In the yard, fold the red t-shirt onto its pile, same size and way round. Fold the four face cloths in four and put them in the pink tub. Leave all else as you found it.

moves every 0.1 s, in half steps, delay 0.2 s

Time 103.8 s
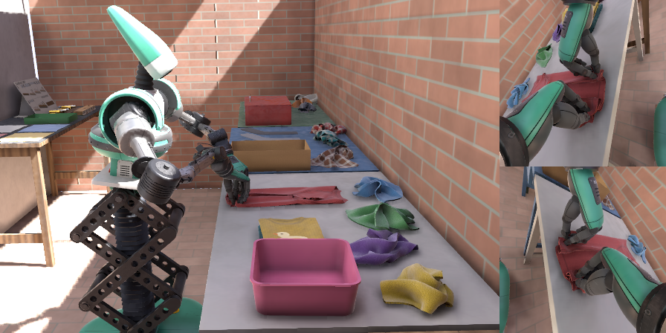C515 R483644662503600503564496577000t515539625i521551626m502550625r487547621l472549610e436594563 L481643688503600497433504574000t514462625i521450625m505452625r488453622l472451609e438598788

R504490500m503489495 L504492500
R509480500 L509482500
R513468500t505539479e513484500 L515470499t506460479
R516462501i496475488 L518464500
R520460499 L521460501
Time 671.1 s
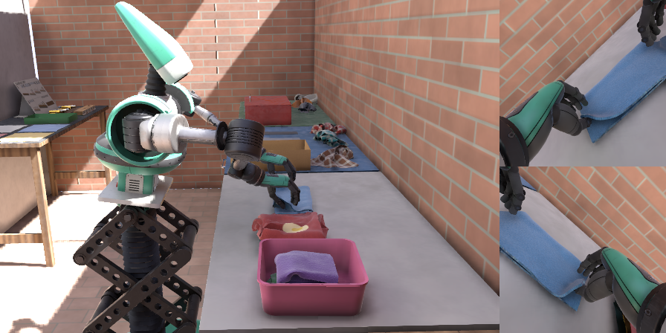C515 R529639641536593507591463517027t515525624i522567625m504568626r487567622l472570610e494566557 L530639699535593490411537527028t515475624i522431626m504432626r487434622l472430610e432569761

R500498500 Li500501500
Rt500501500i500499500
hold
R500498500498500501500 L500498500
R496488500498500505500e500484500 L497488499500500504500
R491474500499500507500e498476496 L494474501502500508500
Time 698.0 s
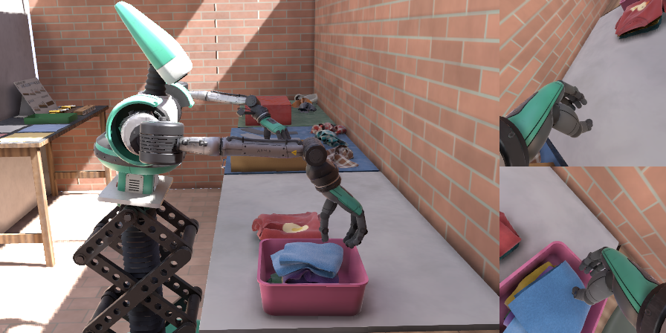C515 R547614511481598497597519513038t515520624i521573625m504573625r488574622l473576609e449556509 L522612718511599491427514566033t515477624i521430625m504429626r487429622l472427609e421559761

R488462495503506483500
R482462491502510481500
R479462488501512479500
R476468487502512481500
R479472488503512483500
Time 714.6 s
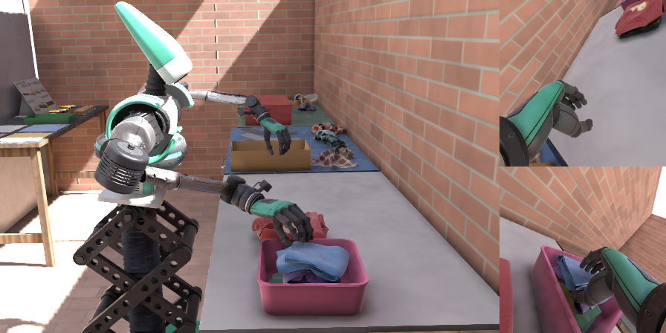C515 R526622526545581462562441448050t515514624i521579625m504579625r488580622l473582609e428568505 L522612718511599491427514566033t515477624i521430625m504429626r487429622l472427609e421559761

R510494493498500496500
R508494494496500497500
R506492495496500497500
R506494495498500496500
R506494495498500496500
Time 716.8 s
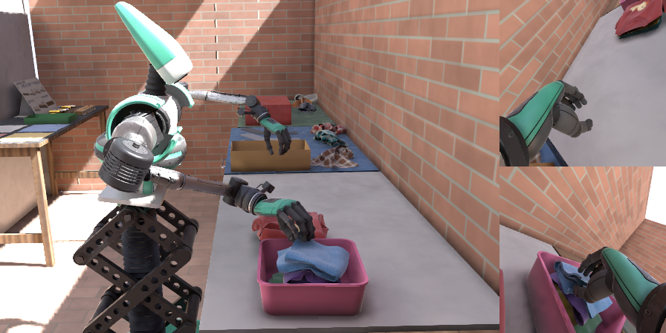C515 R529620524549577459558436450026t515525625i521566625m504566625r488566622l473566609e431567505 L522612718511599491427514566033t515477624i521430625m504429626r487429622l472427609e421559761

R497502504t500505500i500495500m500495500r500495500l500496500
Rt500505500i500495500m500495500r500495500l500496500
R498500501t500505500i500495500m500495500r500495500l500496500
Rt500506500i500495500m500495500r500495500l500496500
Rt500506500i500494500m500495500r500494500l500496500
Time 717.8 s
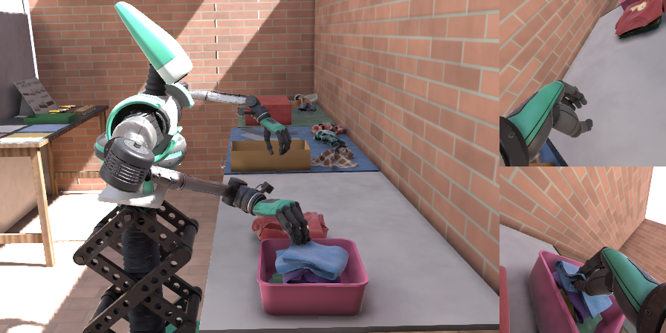C515 R528621525549577459558436450005t515533626i522554627m504553627r488550622l473554609e431567505 L522612718511599491427514566033t515477624i521430625m504429626r487429622l472427609e421559761

Rt504542480i497478490m501489493
Rt505545477i497475488m501487493r500499500
hold
hold
Rt505544477
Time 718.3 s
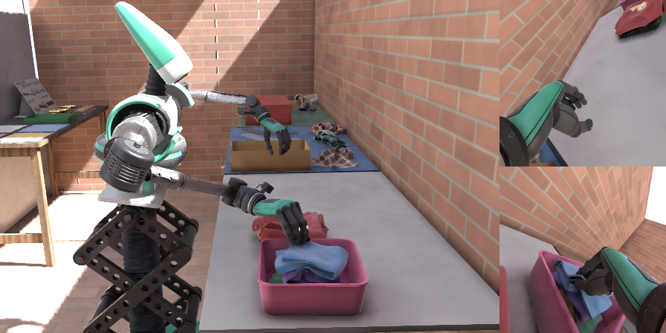C515 R528621525549577459558436450002t515535626i522552626m502553626r487548622l473549609e431567505 L522612718511599491427514566033t515477624i521430625m504429626r487429622l472427609e421559761

hold
R500494500502498504500
R502488499504496505500
R503480496506494508500
R505474496507492510500
R507472497508490512500
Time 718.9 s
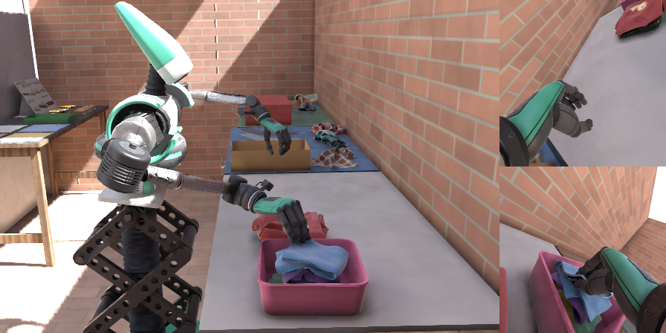C515 R529620525548579461561438450002t516536626i522553626m501553626r487547622l473549609e429567505 L522612718511599491427514566033t515477624i521430625m504429626r487429622l472427609e421559761

R509474496510488511500e468502498
R510474493510488511500
R510476493509488514500
R512474492508488512500
R513476494506488513500
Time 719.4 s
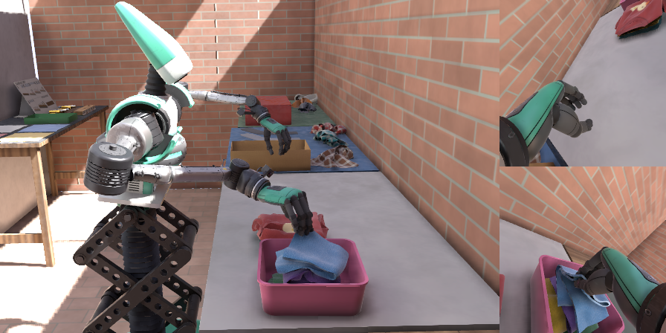C515 R530614524542586472571449452002t516536626i522553626m501552626r487547622l473549609e421569505 L522612718511599491427514566033t515477624i521430625m504429626r487429622l472427609e421559761

R514478491507490514500
R518478491507488514500
R520478490508488512500
R520480490508488512500
R519482493506490513500m504488494
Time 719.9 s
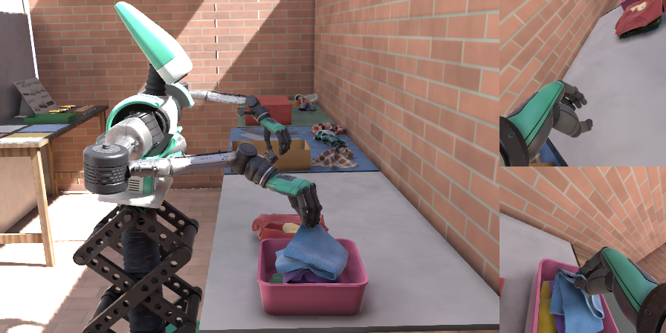C515 R534608522534592482582462457002t516535626i522552626m501552626r487547622l473549609e420568505 L522612718511599491427514566033t515477624i521430625m504429626r487429622l472427609e421559761

R519484493505490511500
R515488495503492507500
R511492495503494505500
R505494497
R502496499
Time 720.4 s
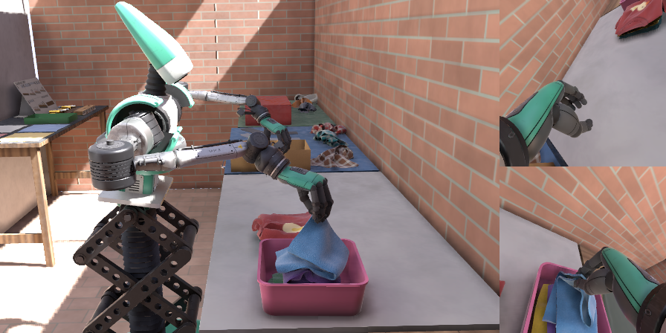C515 R538604521527596489588471463002t518535626i522552626m505552626r487547622l473549609e423567504 L522612718511599491427514566033t515477624i521430625m504429626r487429622l472427609e421559761

hold
hold
R505496497502498504500
R512494497503496505500
R518490496501496506500
R522490494502496508500
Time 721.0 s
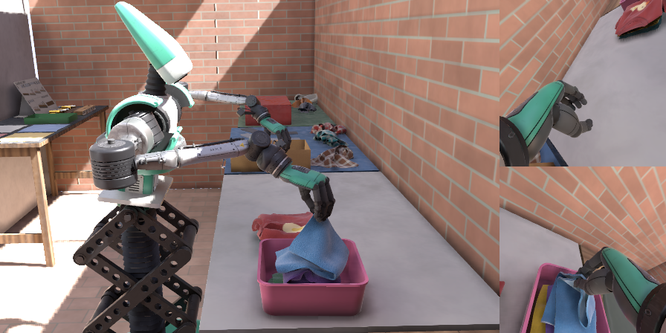C515 R539604520525596490589473464002t518535626i522552626m505552626r487547622l473549609e425566504 L522612718511599491427514566033t515477624i521430625m504429626r487429622l472427609e421559761

R523488493503496507500
R525488492503496507500
R525488492502496508500
R525488492502496508500
R525490492503496507500
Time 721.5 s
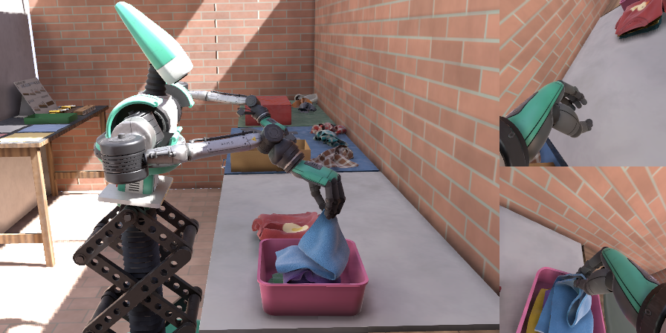C515 R545601519520598494592479467002t518535626i522552626m505551626r487547622l473549609e431563505 L522612718511599491427514566033t515477624i521430625m504429626r487429622l472427609e421559761

R525490492503496507500
R525492492502496508500
R527492491501496506500
R527494491503498505500
R525494492503498505500
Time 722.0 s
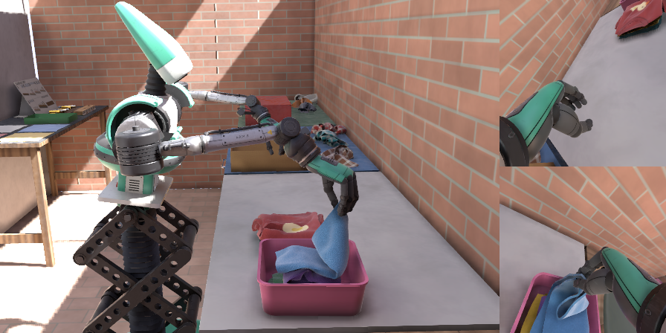C515 R551599517512599496594487470002t518535626i522552626m505551625r487547622l473549609e439559506 L522612717511599491427514566033t515477624i521430625m504429626r487429622l472427609e421559761

R525496492501498506500
R527496491501498506500
R527496491501498506500
R527496491503498505500
R525496492503498505500
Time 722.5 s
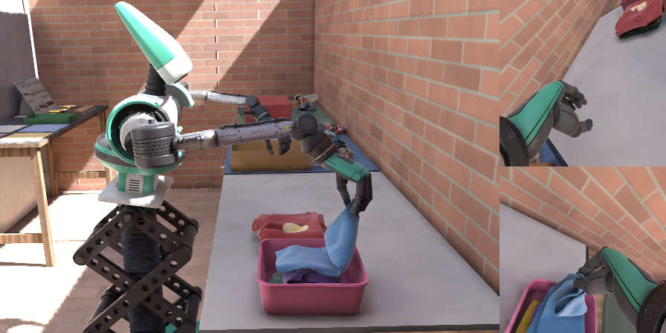C515 R558598515507600498596493472001t518535626i522552626m505551625r487547622l473549609e447556509 L522612718511599491427514566033t515477624i521430625m504429626r487429622l472427609e421559761

R525496492503498505500
R523498493500498504500
R521498492500498504500
R517498494
R512498497501500502500e512492507
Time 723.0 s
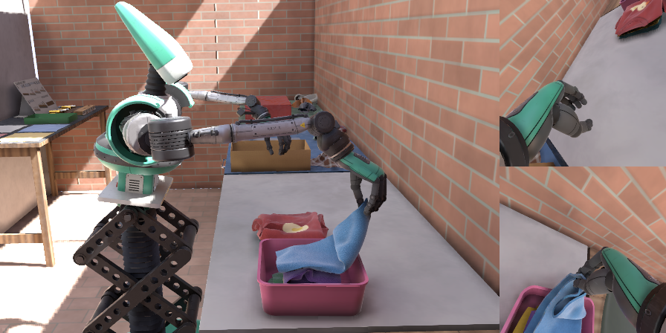C515 R564597513502600500596498473001t518535626i522552626m505551625r487547622l473549609e456554512 L522612718511599491427514566033t515477624i521430625m504429626r487429622l472427609e421559761

R505500497e509492505
hold
hold
hold
hold
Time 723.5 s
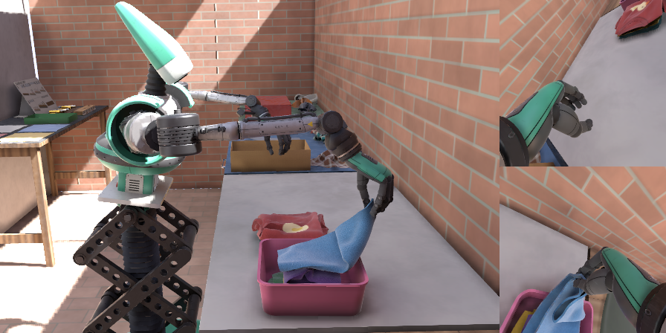C515 R567597512500600500596500474001t518535626i522552626m505551625r487547622l473549609e459553514 L522612718511599491427514566033t515477624i521430625m504429626r487429622l472427609e421559761

hold
R504500498
R507500497
R512500497
R515498495499500498500
R517498494
R517498494499500498500
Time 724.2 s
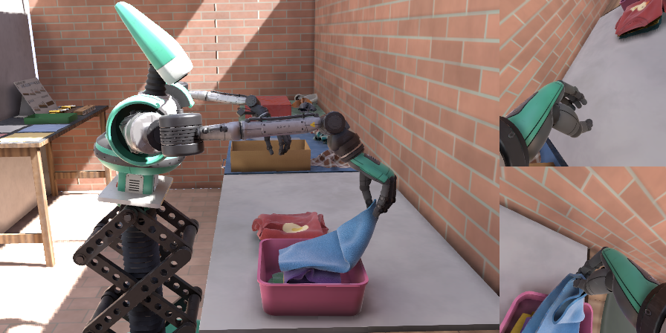C515 R569597511500600500596500474001t518535626i522552626m505551625r487547622l473549609e460553515 L522612718511599491427514566033t515477624i521430625m504429626r487429622l472427609e421559761

R515500495499500498500
R517500494498500496500
R514500493
R513498494
R511498495
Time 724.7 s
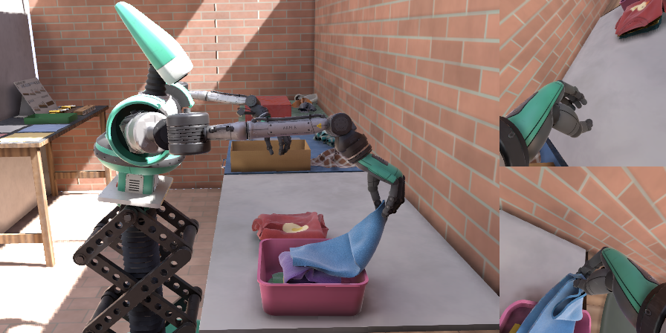C515 R573597509503600499596497474001t518535626i522552626m505551625r487547622l473549609e464553517 L522612718511599491427514566033t515477624i521430625m504429626r487429622l472427609e421559761

R508498498
hold
R500500500
hold
hold
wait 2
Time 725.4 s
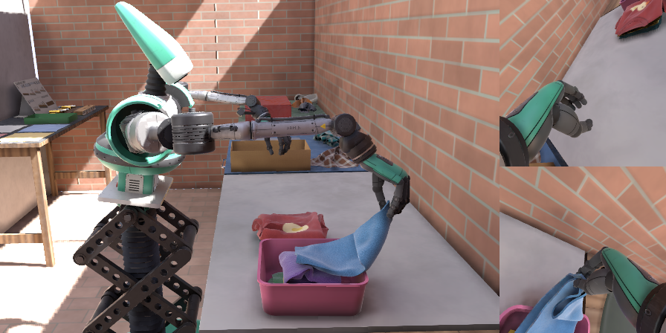C515 R575597508503600499596497474001t518535626i522552626m505551625r487547622l473549609e466553519 L522612718511599491427514566033t515477624i521430625m504429626r487429622l472427609e421559761

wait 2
R494482501501500497500 L500498500498500501500
R487464502500500496500 L502496499
R481448502 L503494501497498504500
R478438504497500495500 L503494501497496504500
R478430506499500494500e475478490 L504492500495496504500
R478426506499500494500 L506492499495496504500
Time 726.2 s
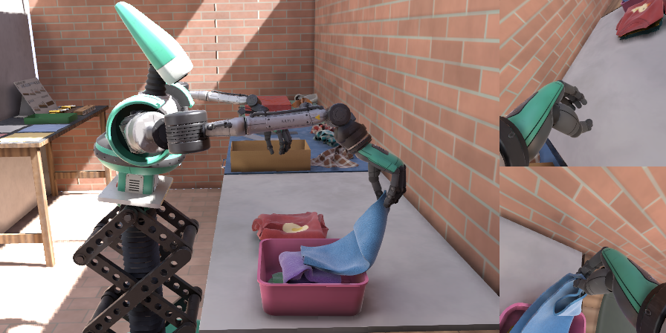C515 R573589509505600499596495473001t518535626i522552626m505551625r487547622l473549609e463552517 L523612718509599489426514565033t515477624i521430625m504429626r487429622l472427609e421559762

R479424508497500495500 L506490499495496504500
R479422508497500493500 L506492499495496504500
R480420510498498492500 L506490499494496505500
R480422510499498494500 L507490501494496505500
R486428511497500495500 L507490501494494505500
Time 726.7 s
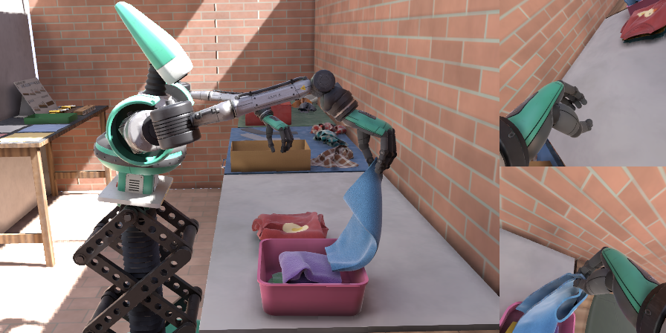C515 R568570511512599497596487474001t518535626i522552626m506551625r487547622l473549609e457547514 L524610717506599485423514562033t515477624i521430625m504429626r487429622l472427609e423560762

R491430518497500495500 L509488500494494505500
R497434526499500494500e503474510 L509486500492494506500
R501436535499500494500 L512484501490492507500
R508440547497500495500 L512484501489492510500
R511442559497498495500 L513482500487492511500
